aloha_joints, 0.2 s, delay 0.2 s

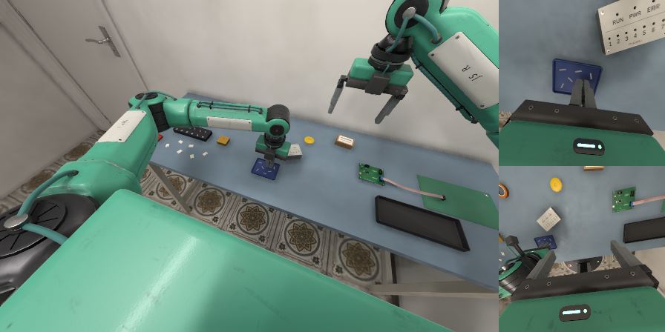R joints 89 24 -65 93 -90 115 -111, 587 -92 277, 0 0 -100, 0 -100 0, 110. L joints 77 33 -87 110 77 -91 76, 519 102 37, 1 1 -100, -1 -100 -1, 3. Torso joints 569. Camera 125 28 551, 55 23 -80, 37 -93 0
[1.338, 0.584, -1.510, 1.919, 1.350, -1.582, 1.322, 0.03, 1.555, 0.424, -1.130, 1.626, -1.564, 2.005, -1.942, 1.00, 0.569]

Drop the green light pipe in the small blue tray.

[1.324, 0.586, -1.518, 1.913, 1.335, -1.569, 1.316, 0.00, 1.555, 0.424, -1.131, 1.626, -1.564, 2.005, -1.942, 1.00, 0.569]
